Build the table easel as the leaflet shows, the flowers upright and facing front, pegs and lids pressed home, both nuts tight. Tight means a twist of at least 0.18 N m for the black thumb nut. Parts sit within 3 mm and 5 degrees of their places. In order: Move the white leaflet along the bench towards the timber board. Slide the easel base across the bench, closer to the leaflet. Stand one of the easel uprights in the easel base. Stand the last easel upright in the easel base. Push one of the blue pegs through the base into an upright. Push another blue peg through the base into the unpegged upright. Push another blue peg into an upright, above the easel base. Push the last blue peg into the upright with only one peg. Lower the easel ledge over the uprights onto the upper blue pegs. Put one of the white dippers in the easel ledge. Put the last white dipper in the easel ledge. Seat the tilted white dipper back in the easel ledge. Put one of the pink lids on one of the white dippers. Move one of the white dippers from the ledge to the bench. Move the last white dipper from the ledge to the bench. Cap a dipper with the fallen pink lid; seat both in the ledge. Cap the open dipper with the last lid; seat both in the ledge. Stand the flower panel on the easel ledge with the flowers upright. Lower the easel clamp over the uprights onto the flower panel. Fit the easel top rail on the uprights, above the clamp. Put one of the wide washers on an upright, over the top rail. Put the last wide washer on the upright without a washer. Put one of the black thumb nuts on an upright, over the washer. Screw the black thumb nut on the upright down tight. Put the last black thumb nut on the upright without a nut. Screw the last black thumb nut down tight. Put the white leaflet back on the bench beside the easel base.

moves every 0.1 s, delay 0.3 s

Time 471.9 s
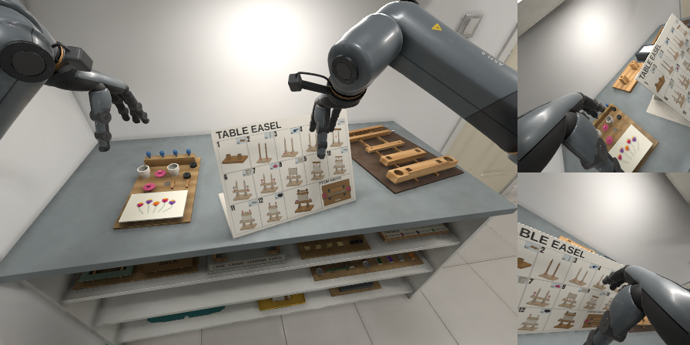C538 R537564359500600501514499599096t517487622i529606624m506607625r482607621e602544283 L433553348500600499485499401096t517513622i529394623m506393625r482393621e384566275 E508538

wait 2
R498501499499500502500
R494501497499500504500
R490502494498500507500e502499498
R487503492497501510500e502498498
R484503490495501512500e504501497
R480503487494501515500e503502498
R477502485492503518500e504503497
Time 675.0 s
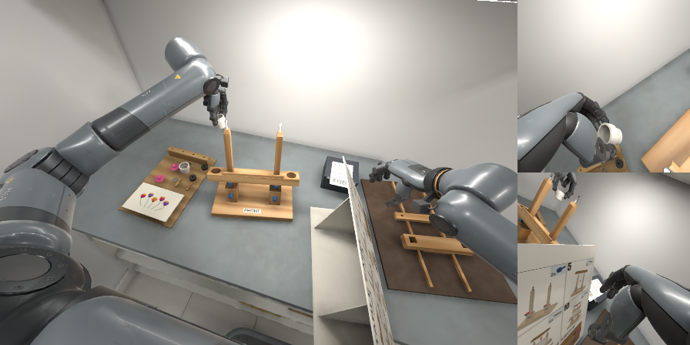C549 R585616333496599517479483596056t517510623i527582624m506583624r484583621e624578218 L474602393497599487477486404033t517479623i526429624m506431624r486457556e413573309 E517549

L559502496498499506500
L557506492498499507500e551490511
L554510487498499507500
L548516479499500507500
L540522472500500506500
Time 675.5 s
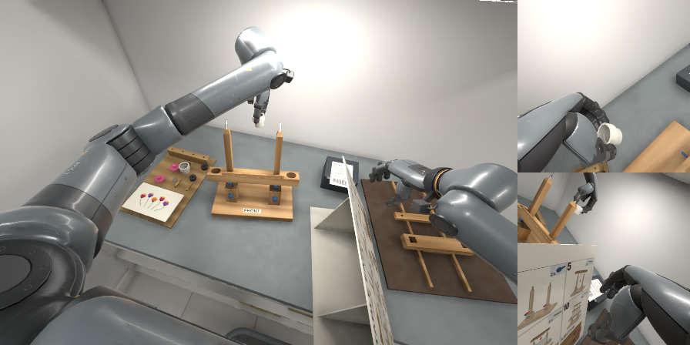C549 R585616333496599517479483596056t517510623i527582624m506583624r484583621e624578218 L506601393485597480482478404033t517479623i526429624m506431624r486457556e441570321 E517549

L526526466501500505500
L513529462501501505500
L504527464500502504500
L498523472500501502500
L497515483
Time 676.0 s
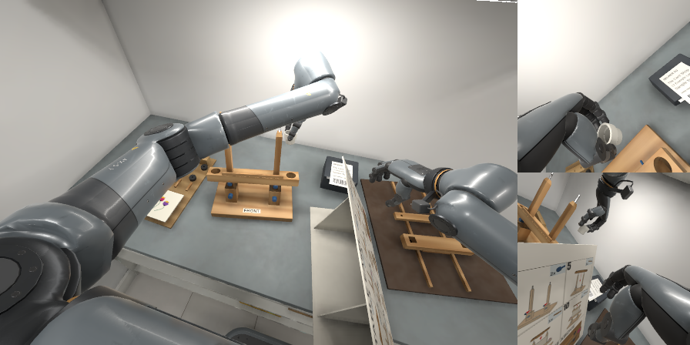C549 R584616333496599517479483596056t517510623i527582624m506583624r484583621e624578218 L529611380473594479486474404033t517479623i526429624m506431624r486457556e460572321 E517549

L498509492e494503499
L499504497
hold
hold
hold
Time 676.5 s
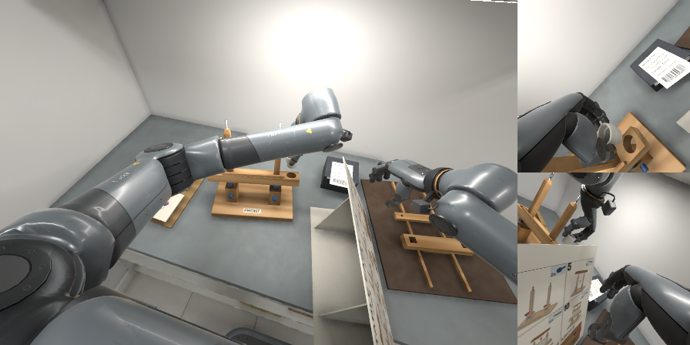C549 R585616333496599517479483596056t517510623i527582624m506583624r484583621e624578218 L529621367469593480485475404033t517479623i526429624m506431624r486457556e456579318 E517549

L500500499
L500502497
L500504495499500500500
L499505493
L500505492499500500500
L500505493499500500500
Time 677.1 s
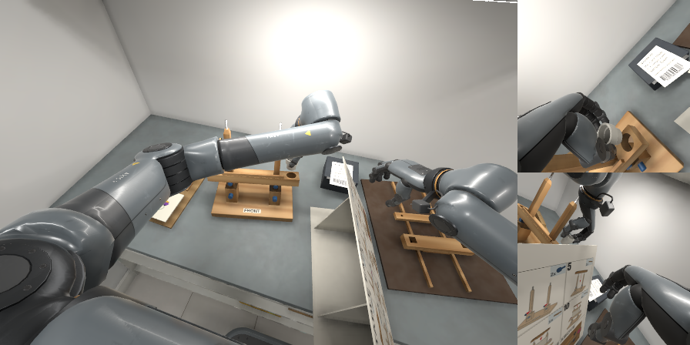C549 R585616333496599517479483596056t517510623i527582624m506583624r484583621e624578218 L529622366469593480485474405033t517479623i526429624m506431624r486457556e456580318 E517549

L500505495499500500500
L499505497
L500504498
hold
L500500500
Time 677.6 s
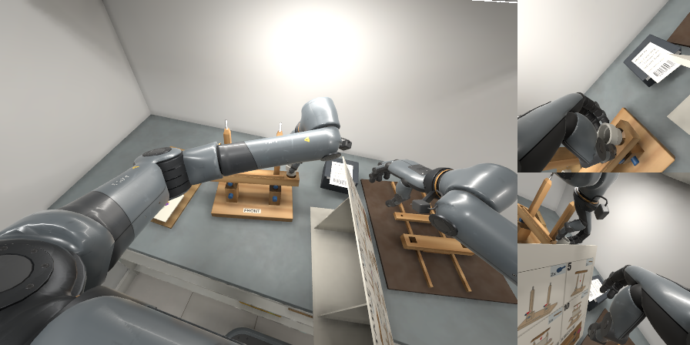C549 R585616333496599517479483596056t517510623i527582624m506583624r484583621e624578218 L529625362469592478485472405033t517479623i526429624m506431624r486457556e455582317 E517549

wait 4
L499499501
L499499501500500499500
L500501500
L500504499
L500507498
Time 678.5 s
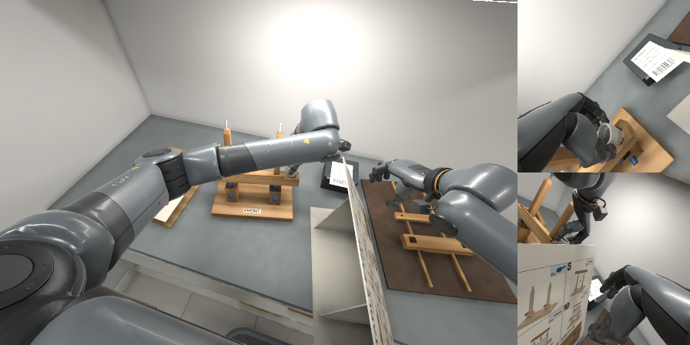C549 R585616333496599517479483596056t517510623i527582624m506583624r484583621e624578218 L529626362469592478485472405033t517479623i526429624m506431624r486457556e455582317 E517549

L500508498
L499510498t502489498m500504499
L498511498
L499507499
L499505499
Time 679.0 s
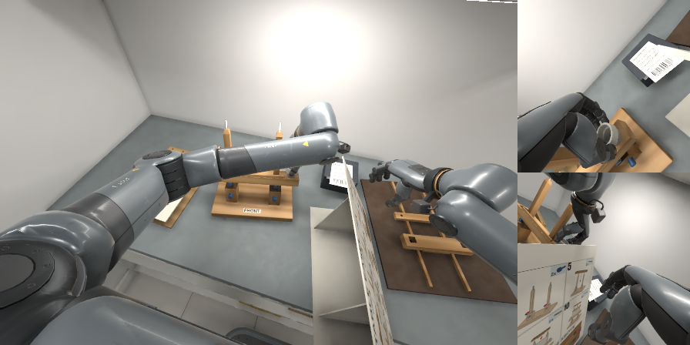C549 R584616333496599517479483596056t517510623i527582624m506583624r484583621e624578218 L529628362470593478485473405032t517479623i526429624m506431624r486457556e454583317 E517549

L499503499
hold
hold
hold
Lt500491499i500504500
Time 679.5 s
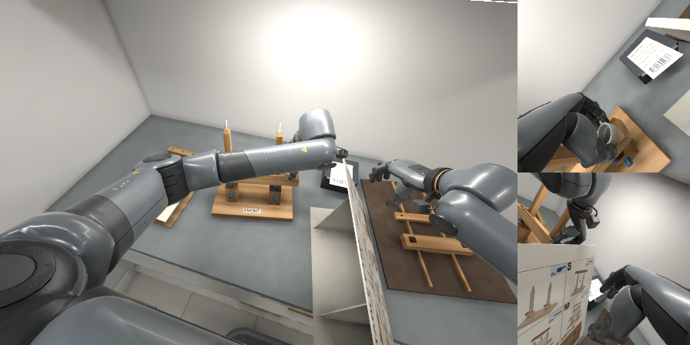C549 R584616333496599517479483596056t517510623i527582624m506583624r484583621e624578218 L529631361470593478485472405032t518479623i526429624m506431624r486457556e454585316 E517549

Lt500493499i500503500m500503500
L500502499t500494499m500502500r500500501
L500503499t500495500i500502500r500501502
L500504499t500496499r500501503
hold
L499504499t500496500m500501500r500501502
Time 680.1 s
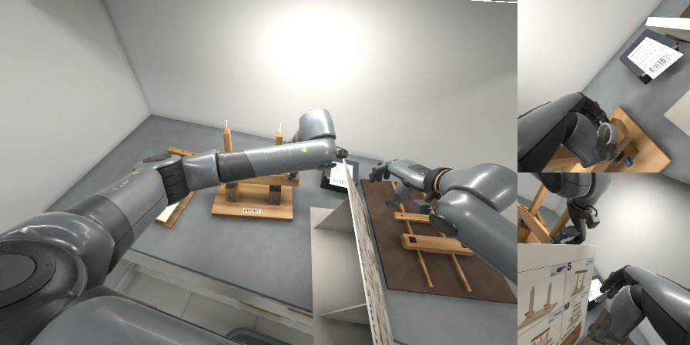C549 R585616333496599517479483596056t517510623i527582624m506583624r484583621e624578218 L529631361470593478485473405033t517479623i526428625m506430625r486457556e454585316 E517549

Lt500497500r500501502
Li500501500r500501502
Lr500500502
hold
Lr500500501
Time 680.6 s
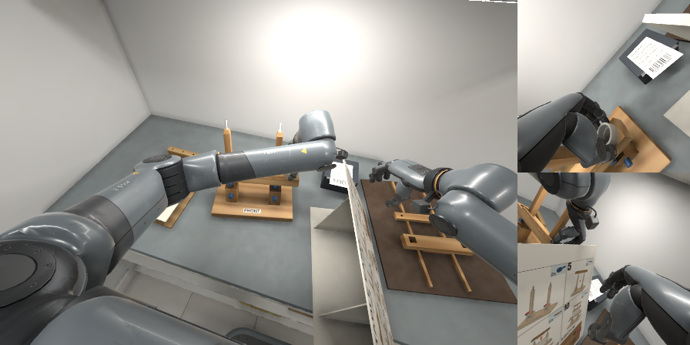C549 R585616333496599517479483596056t517510623i527582624m506583624r484583621e624578218 L529631361470593478485473405034t517480624i526428625m506430625r487459560e454585316 E517549

Lt500498500
Lt500499500m500501500
Lt500501500i500499500m500499500r500500499
Lt500501500i500498500m500498500
Lt500502500i500497500m500497500
Lt500503500i500498500m500497500
Lt500506500i500495500m500493500r500500501
Lt500508500i501493500m500491500r500500503
Lt500504500r500501504
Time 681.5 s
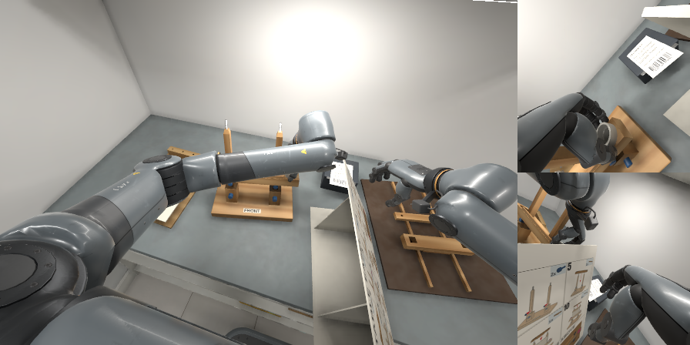C549 R585616333496599517479483596056t517510623i527582624m506583624r484583621e624578218 L529632361470593478485473405038t517482624i526426625m506429625r487459561e454585316 E517549

Lt500501500i500498500r500501504
Lt500498500
Lm500500499
Lt500499500r500500501
hold
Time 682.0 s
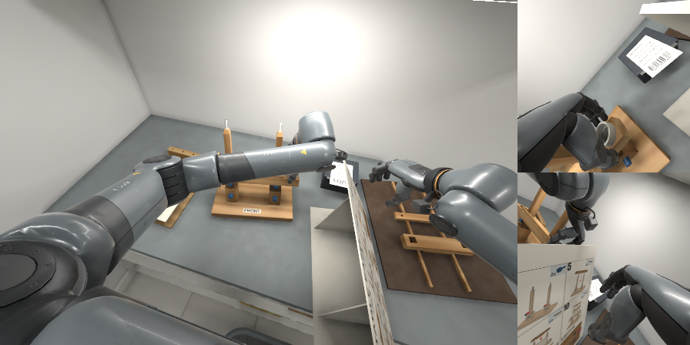C549 R585616333496599517479483596056t517510623i527582624m506583624r484583621e624578218 L529632361470593478485472405053t517488624i527419625m506419625r487460565e454585316 E517549

hold
L501498500
L502495501
L503490503
L504485507
L506478515499499498500
L506473523499497497500t500503500i500498500m500498500
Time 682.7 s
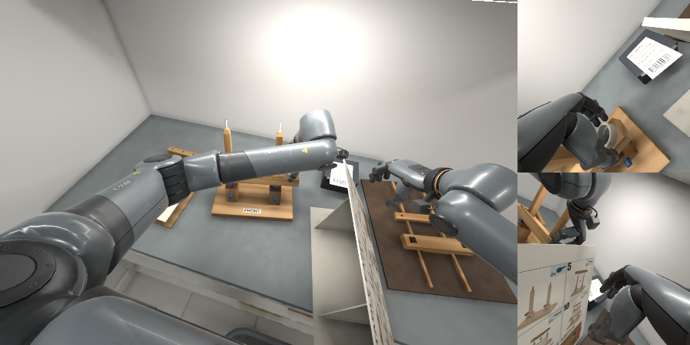C549 R585616333496599517479483596056t517510623i527582624m506583624r484583621e624578218 L529631361470593478485472405051t517487624i527419625m506419624r487460567e454585316 E517549

L501471533500496495500
L494472540500495493500t500502500
L482476541500495491500e492483508
L471480537501496491500
L458485531502497491500
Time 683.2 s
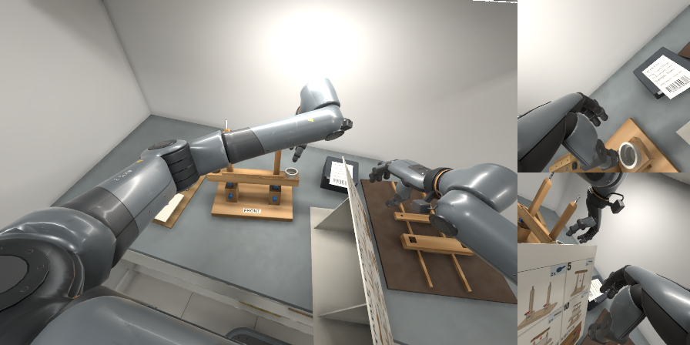C549 R584616333496599517479483596056t517510623i527582624m506583624r484583621e624578218 L531618374476594476488472405055t517489624i527418625m506418624r487460567e459578319 E517549

L450492522502498492500
L445497515502498493500
L444499509502499493500
L442502505503499494500
L442504503503499495500e451504481
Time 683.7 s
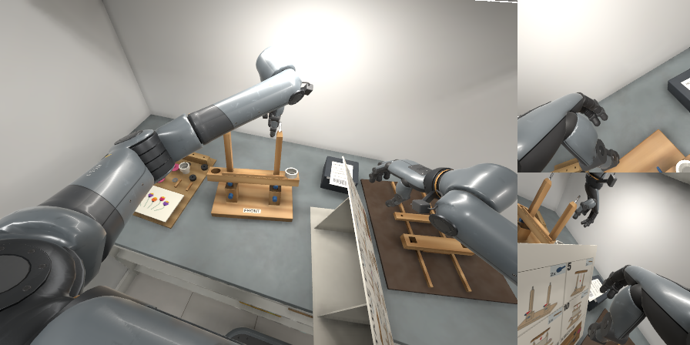C549 R585616333496599517479483596056t517510623i527582624m506583624r484583621e624578218 L512610391493597476490476404055t517489624i527417625m506417624r487460567e447574320 E517549

L442506502503499495500
L443508501504499496500
L444512500504498497500
L446515499504497498500
L447521498505496499500
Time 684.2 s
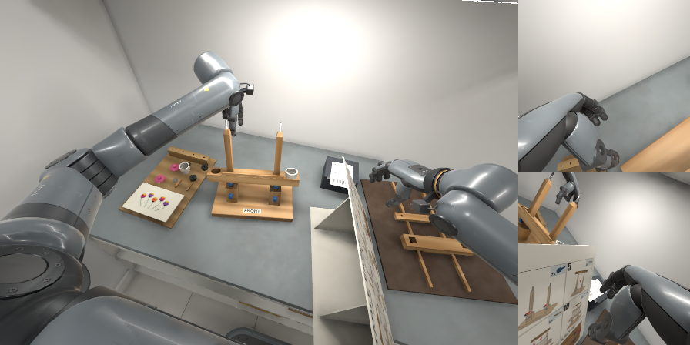C549 R585616333496599517479483596056t517510623i527582624m506583624r484583621e624578218 L481612394504598482489483402055t517489624i527417625m506417624r487460567e420578311 E517549

L450525498505495500500
L453530497504494501500
L455534497504493502500
L458537496503492504500e487504480
L460539495503492504500
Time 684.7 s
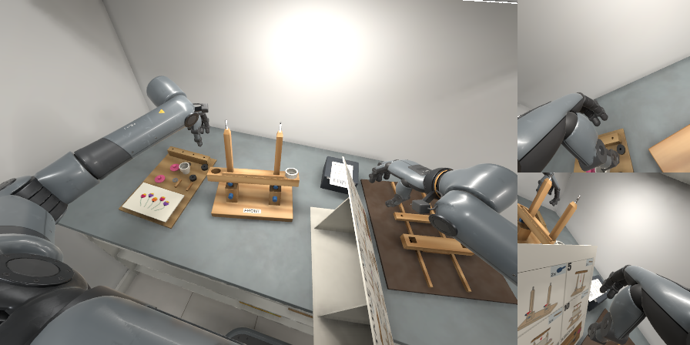C549 R585616333496599517479483596056t517510623i527582624m506583624r484583621e624578218 L452623393508599491496492400055t517489624i527417625m506417624r487460567e402580296 E517549

L465536495503493504500
L471532495502494503500
L480523497502496502500
L488513499501497502500
L495506499
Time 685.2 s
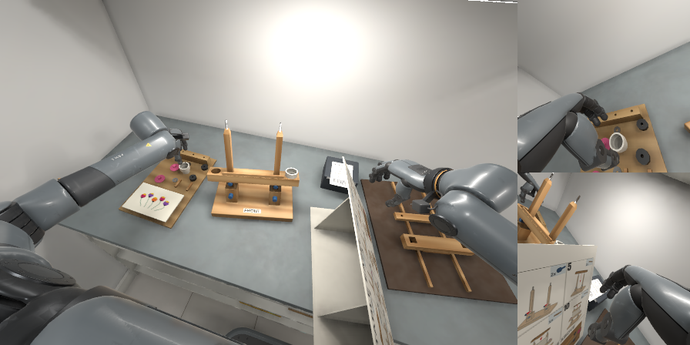C549 R585616333496599517479483596056t517510623i527582624m506583624r484583621e624578218 L430643391503600498510498401055t517489624i527417625m506417624r487460567e396583286 E517549

hold
hold
hold
L501502501
L503505503
L506509504
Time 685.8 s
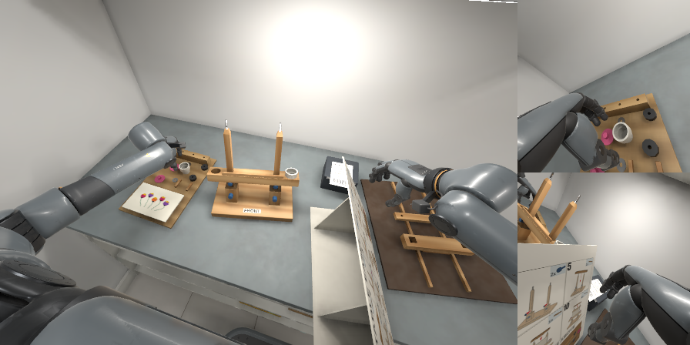C549 R585616333496599517479483596056t517510623i527582624m506583624r484583621e624578218 L425648391501600499514499401055t517489624i527417625m506417624r487460567e395585283 E517549

L507514505
L507517505
L506516505
L504516502
L501512501501499500500
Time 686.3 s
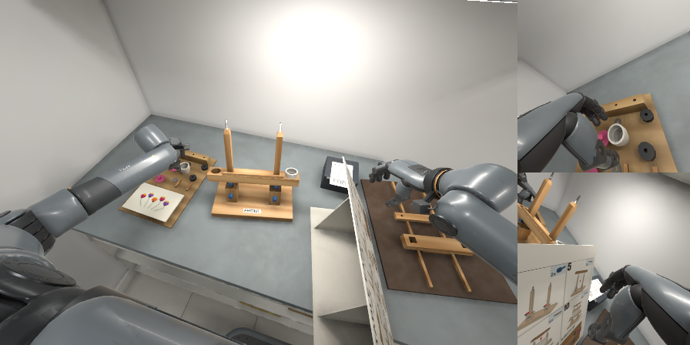C549 R585616333496599517479483596056t517510623i527582624m506583624r484583621e624578218 L428652392501600499514499401055t517489624i527417625m506417624r487460567e398588285 E517549

L500508500
L500505499
L500502500
hold
hold
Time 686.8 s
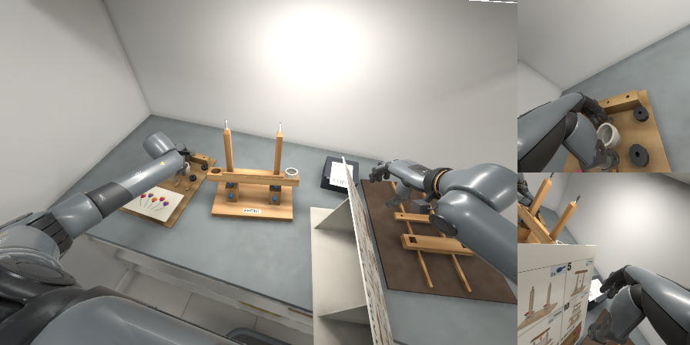C549 R585616333496599517479483596056t517510623i527582624m506583624r484583621e624578218 L429659394501600499515499401055t517489624i527417625m506417624r487460567e402592286 E517549

hold
L501500500
L501500501t500497500i500503500m500502500
Lt500495500i500505500m500505500
hold
Lt500496500i500505500m500505500
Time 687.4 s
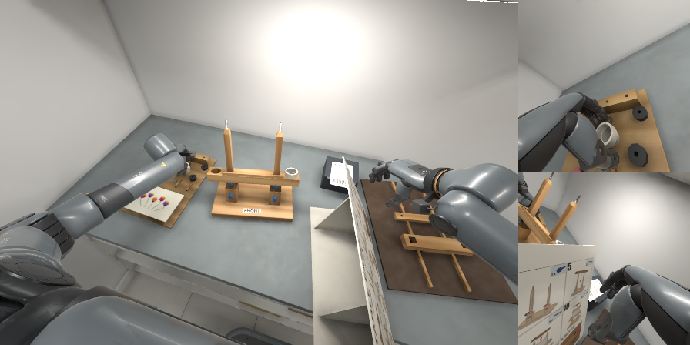C549 R585616333496599517479483596056t517510623i527582624m506583624r484583621e624578218 L430660394501600499515499401055t517489624i527417625m506417624r487460567e403592286 E517549

Lt500496500i500505500m500505500
Lt500496500i500505500
Lt500496500i500505500m500504500
Lt500496500i500505500m500504500
Lt500496500i500505500m500504500
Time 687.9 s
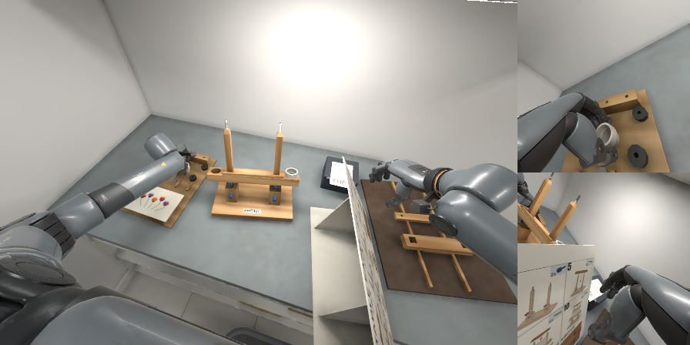C549 R585616333496599517479483596056t517510623i527582624m506583624r484583621e624578218 L430660394501600499515499401041t517483624i526425625m506425624r487460567e403592287 E517549

Lt500500499i500499500m500504501
Lt500497499i500501500m500501500
Lt501492499i500503499m500501499r500500498
Lt501489498i500505499m500503498r500500497
Lt501492499m500503499
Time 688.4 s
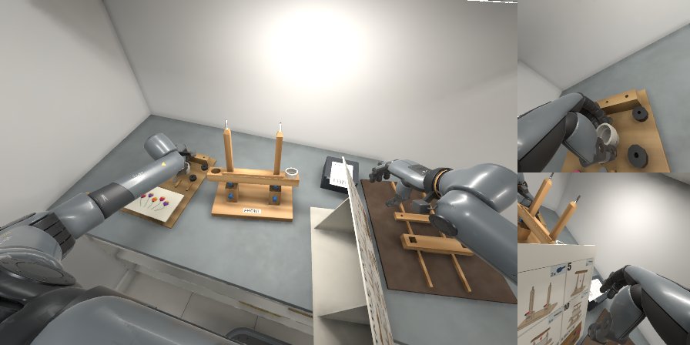C549 R585616333496599517479483596056t517510623i527582624m506583624r484583621e624578218 L430660394501600499515499401035t517481624i526429625m506429625r487460567e403592287 E517549

Lr500500497
Lm500504499r500500497
Lt500492499r500500497
Li500505499r500500497
Lr500500497
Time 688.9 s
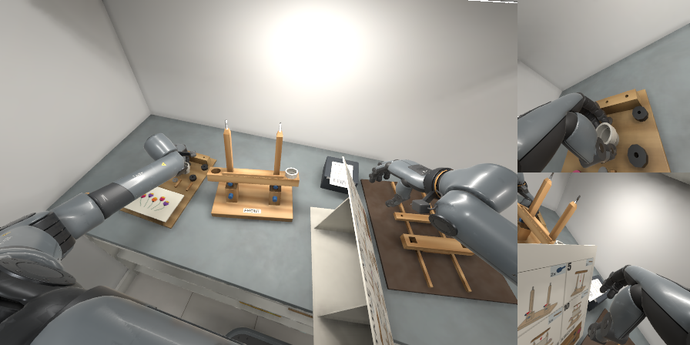C549 R585616333496599517479483596056t517510623i527582624m506583624r484583621e624578218 L429660394501600499515499401033t517479623i526429625m506429624r487460563e403592287 E517549

Lt501491499
L500498500r500499498
L500495500
L501490499t501491498r500499499
L503484498i500505499m500505499r500499499
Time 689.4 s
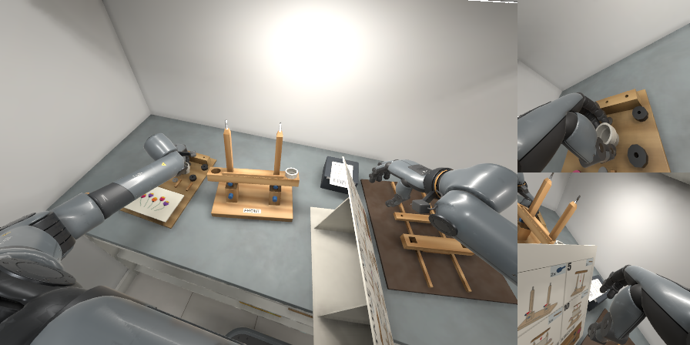C549 R585616333496599517479483596056t517510623i527582624m506583624r484583621e624578218 L430660394501600499515499401033t516479624i526429625m506429624r487460559e403592287 E517549

L507475496499501500500
L513468494498501500500t501490498i500506499r500499499e491486502
L521464489497500500500r500499499e492486503
L528462485496500500500e494488503
L531462482497501500500m500505498
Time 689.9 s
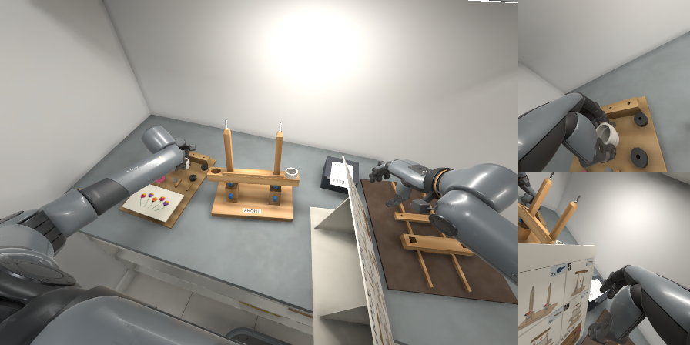C549 R585616333496599517479483596056t517510623i527582624m506583624r484583621e624578218 L432651393501600499514499401033t516479623i526429625m506429625r487458557e400590286 E517549

L533462480498501500500
L534465478497501501500
L535468477495501501500
L536475476492502500500
L537483476490502500500
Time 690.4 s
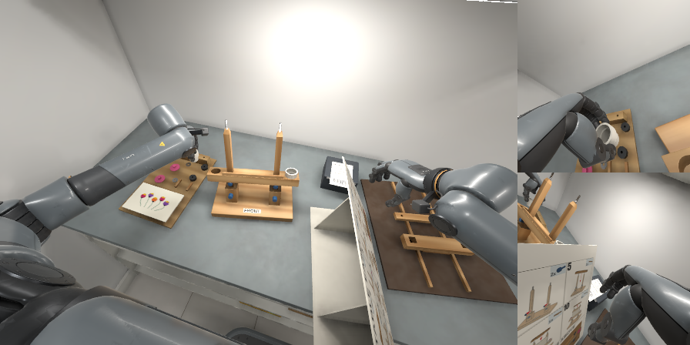C549 R585616333496599517479483596056t517510623i527582624m506583624r484583621e624578218 L447631383500600494513494401033t516479623i526430625m506429624r486457556e397584287 E517549

L532492479490502501500
L524498484491501501500e511500513
L514502490494501500500
L506503495497501499500
L502502498498500499500
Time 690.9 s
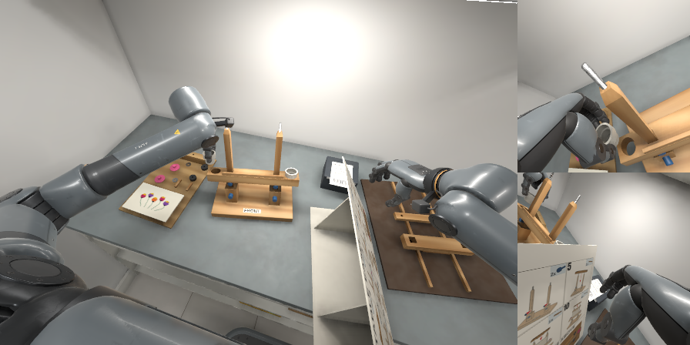C549 R584616333496599517479483596056t517510623i527582624m506583624r484583621e624578218 L465621370498598480510480403033t516479623i526430625m506429624r486457556e402584294 E517549

hold
L500500500
hold
hold
L500501499
L500503499501500500500
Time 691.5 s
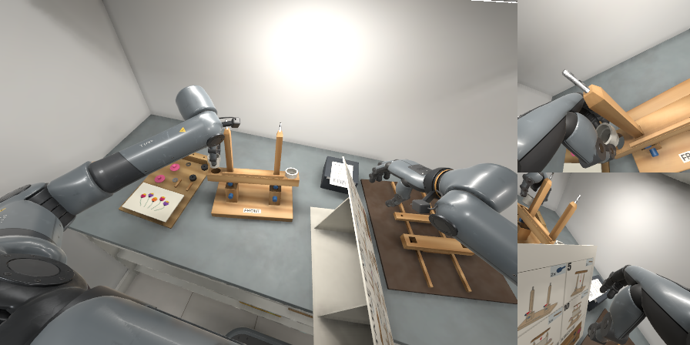C549 R585616333496599517479483596056t517510623i527582624m506583624r484583621e624578218 L468622368498597475509475404033t516479623i526430625m506429624r486457556e404584296 E517549

L500506499
L500509498501500500500
L501509498
L501507498t502489499
L500506499
L499506498
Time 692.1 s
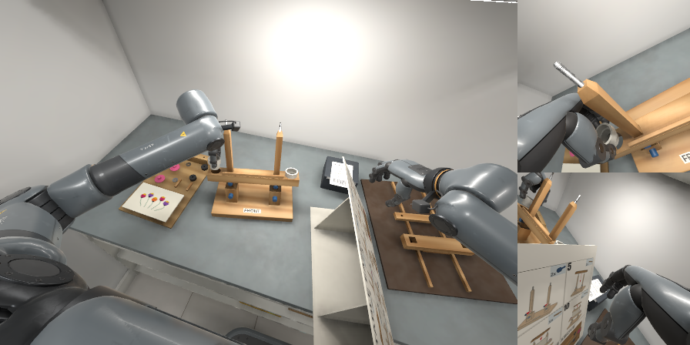C549 R585616333496599517479483596056t517510623i527582624m506583624r484583621e624578218 L468624367498597476509476403033t516479623i526430625m506429624r486457556e403584295 E517549

L499507498
L500508498
L500508498
L500508498
L500506498
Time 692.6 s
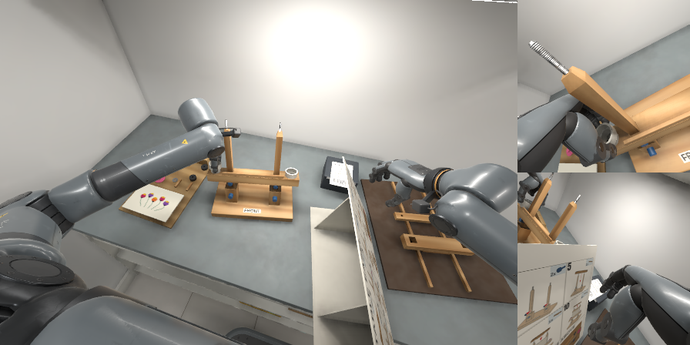C549 R585616333496599517479483596056t517510623i527582624m506583624r484583621e624578218 L468628367498597476509476403033t517479624i526430625m506429624r486457556e403586293 E517549

L500503499
L500502499
hold
hold
Lt501491498i500504499m500503499
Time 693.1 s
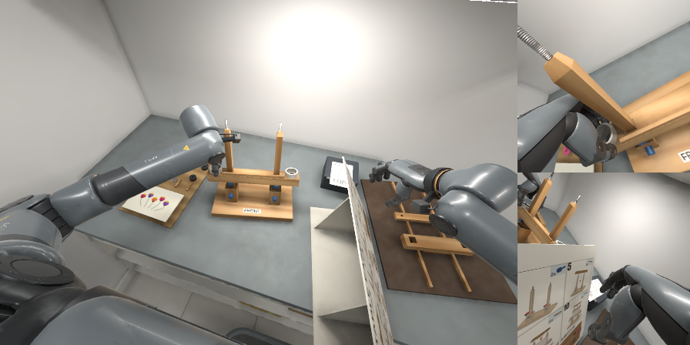C549 R585616333496599517479483596056t517510623i527582624m506583624r484583621e624578218 L468631366498597477510477403033t517479624i526430625m506430624r486457556e403587292 E517549

Lt500493499m500502500r500500501
L500502499t500494499i500503500
L500503499t500495499m500501500r500501502
Lt500496499i500502500r500501502
L499504499r500501503
hold
L500503499t501496500m500500501r500500502
Lr500500502
hold
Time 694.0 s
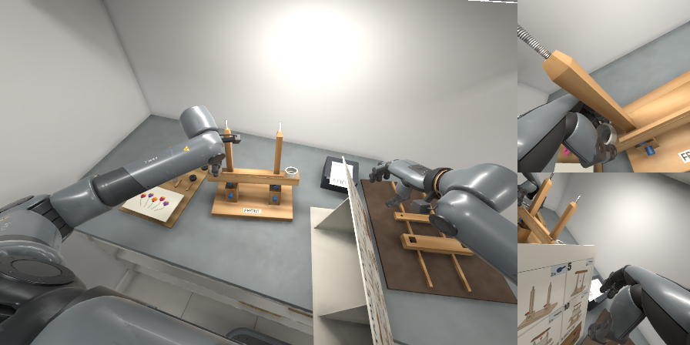C549 R585616333496599517479483596056t517510623i527582624m506583624r484583621e624578218 L468632366498597477510477403034t517480624i526429625m506429623r487459559e403587292 E517549

Lt500496499
Lr500501501
Lt500497500i500501500
Lt500499500r500499500
Lt500501500i500499500m500499500r500499499
Lt500501500i500499500m500498500
Lt500502500i500498500m500497500
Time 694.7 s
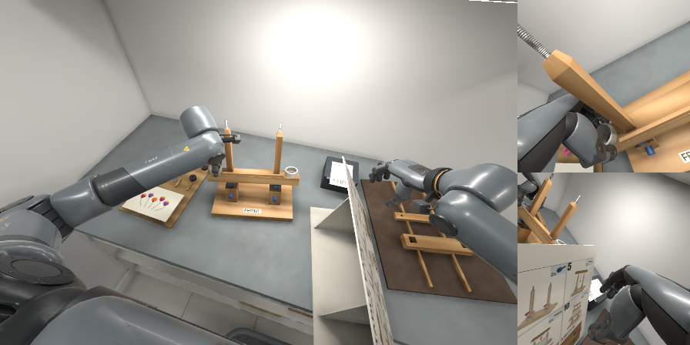C549 R585616333496599517479483596056t517510623i527582624m506583624r484583621e624578218 L468631366498597477510477403034t517480624i526429625m506429624r487459562e403587292 E517549

Lt500502500i500497500m500496501
Lt500505500i501493500m500492501r500500501
Lt500505500i501492500m500488502r500501503
Lm500487502r500501504
Lm500488502r500501504
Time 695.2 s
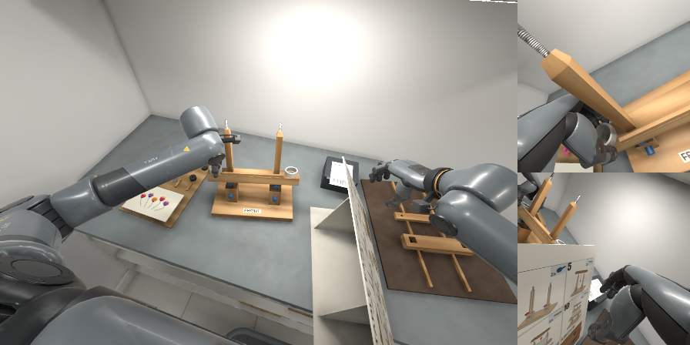C549 R585616333496599517479483596056t517510623i527582624m506583624r484583621e624578218 L468632366498597477510477403038t517483624i526427625m506429623r487458561e403587292 E517549

Lm500499500
Lm500503500
Lm500505500
hold
hold
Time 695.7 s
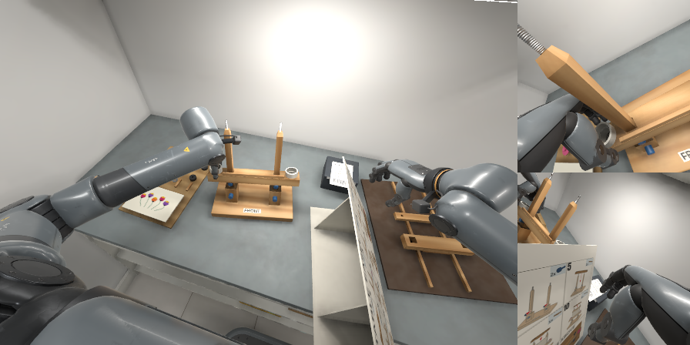C549 R585616333496599517479483596056t517510623i527582624m506583624r484583621e624578218 L468632365498597476509476403054t517487624i527419625m506415625r487460566e403587292 E517549

hold
Lt500499500
hold
hold
hold
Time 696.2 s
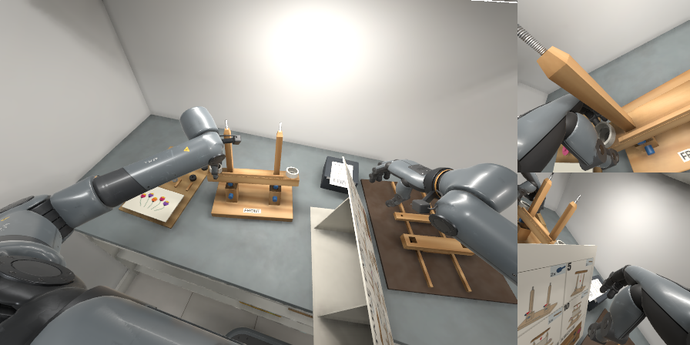C549 R585616333496599517479483596056t517510623i527582624m506583624r484583621e624578218 L468632365498597476509476403052t517488624i527419625m506420625r487460566e403587292 E517549

hold
hold
hold
hold
hold
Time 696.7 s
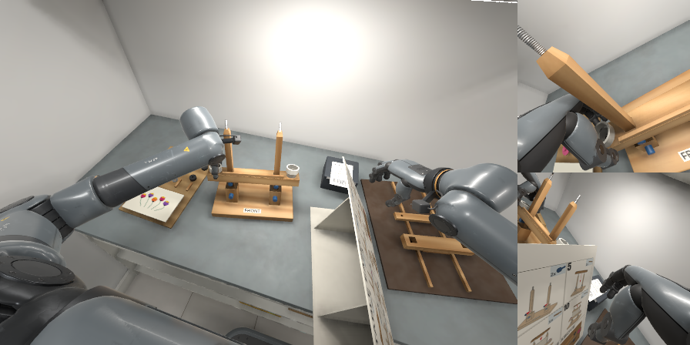C549 R585616333496599517479483596056t517510623i527582624m506583624r484583621e624578218 L468632366498597476509476403051t517487624i527419625m506420625r487460566e403587292 E517549

hold
Li500501500m500501500
Lt500495500i500505500m500505500
Lm500505500
Li499505500m500505500
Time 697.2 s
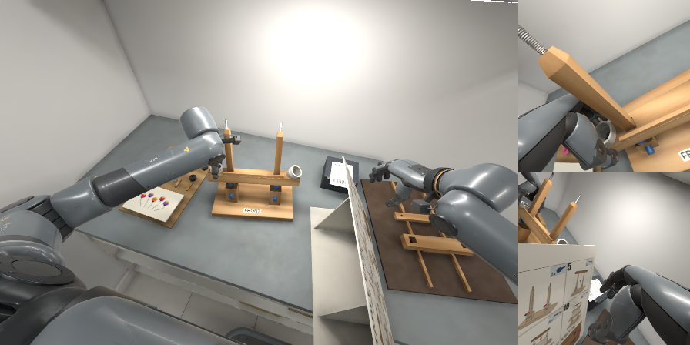C549 R585616333496599517479483596056t517510623i527582624m506583624r484583621e624578218 L468632366498597476509476403051t517487624i527419625m506420625r487460566e403587292 E517549

Lt500496500i499506500m500501500
Lt500496500i499506500
Lt500501500i499506500
Lt500497499i500502499m500503499
Lt501493499i500503499m500505499r500500499
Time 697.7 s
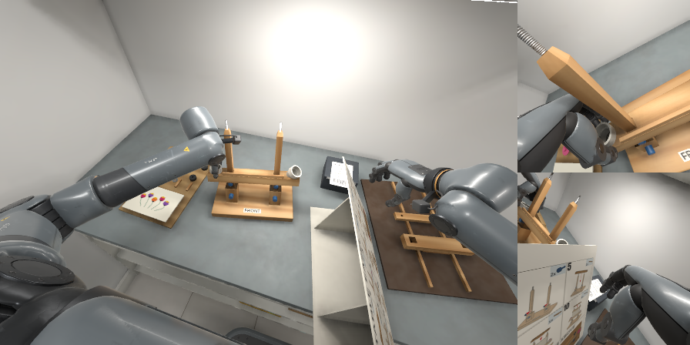C549 R585616333496599517479483596056t517510623i527582624m506583624r484583621e624578218 L468632366498597476509476403041t517483624i526426625m506424625r487460566e403587292 E517549

Lt501492499r500500497
Li500504499
Lm500504499r500500497
Lr500500497
hold
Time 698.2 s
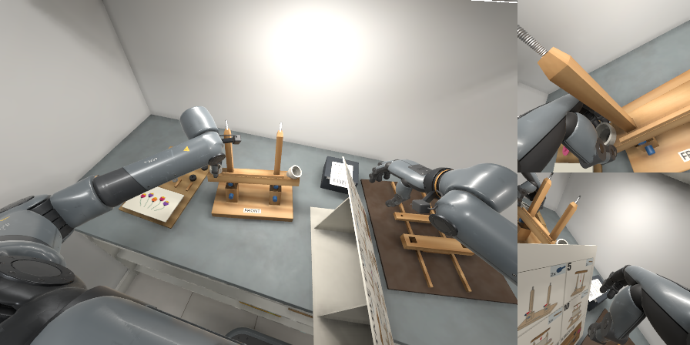C549 R585616333496599517479483596056t517510623i527582624m506583624r484583621e624578218 L468632366498597476509477403037t517480624i526428625m506425625r487460564e403587292 E517549

hold
L500499499
L500497500
L500494501
L500491502t500493499i500505500m500504500r500499499
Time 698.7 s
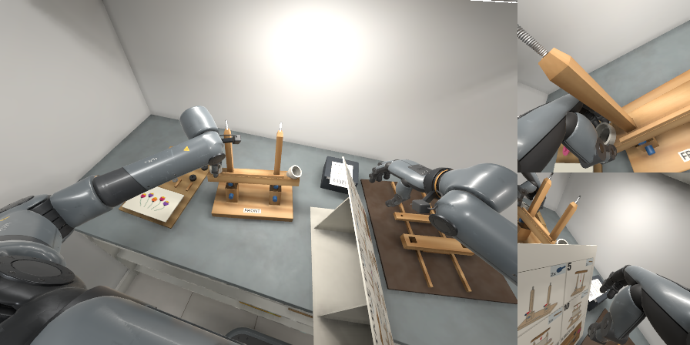C549 R585616333496599517479483596056t517510623i527582624m506583624r484583621e624578218 L468632366498597476509477403036t517480623i526429624m506426624r487460561e403587292 E517549

L500490502t500494499m500503500r500499498
L500492502
L500495502t501494499m500502499r500499498
Lr500499498
L500499500i500506499
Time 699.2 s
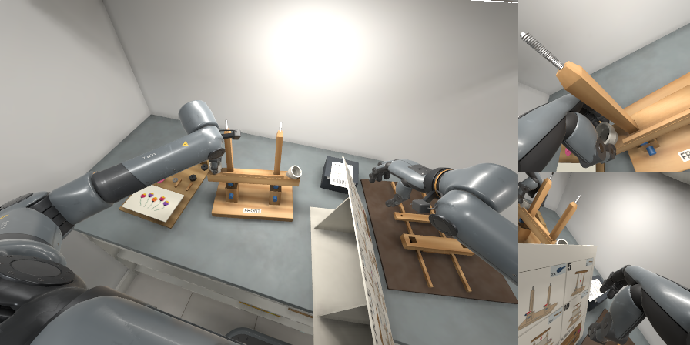C549 R585616333496599517479483596056t517510623i527582624m506583624r484583621e624578218 L468628366498597476509476403034t516479623i526429625m506428624r487459560e403586293 E517549

Lt501493499
Lr500499499
hold
L500499500t501492499
L500498500501500500500
L500498500t501491498i499507498m500504499
L500498500
